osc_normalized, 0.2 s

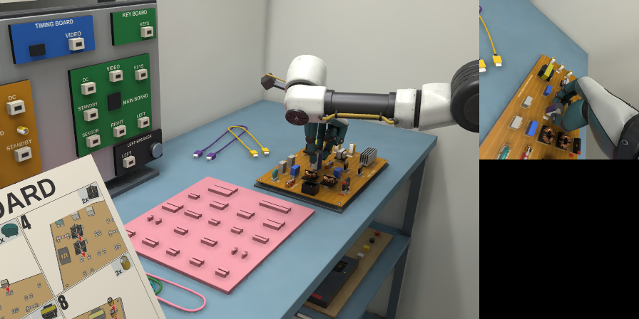R 442 -461 60, -1 1 -100, -44 -90 -1, 17, tips 15 29 124, 24 62 126, 6 60 125, -10 43 56, -22 41 51. Base. Camera 420 589 489, 17 -90 -40, -98 -20 3

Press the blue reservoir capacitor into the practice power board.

[0.002, -0.003, -0.019, 0.000, 0.000, 0.000, 0.96, 0.000, 0.000, 0.000, 0.000, 0.000, 0.000, 0.000, 0.000, 0.000, 0.000, 0.000, 0.000, 0.000, 0.000, 0.000, 0.000, 0.000, 0.000]
